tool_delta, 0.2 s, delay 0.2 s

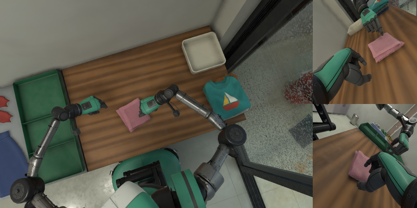R -50 1112 138, -19 98 -11, -88 -22 -43, 34, tips 15 13 124, 15 80 125, 6 43 75, -10 40 66, -21 39 60. L -280 1075 151, 18 98 2, -85 16 -49, 18, tips 15 -24 125, 15 -70 126, 6 -43 75, -10 -41 66, -21 -39 60. Base. Camera 1164, 0 99 17, 100 0 0

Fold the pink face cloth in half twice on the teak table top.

R493495506501501493499t500500500i500501500m500500500r500500500l500500500 L486552485493494502500t500500500i500500500m500499500r500500500l500500500 B500500500
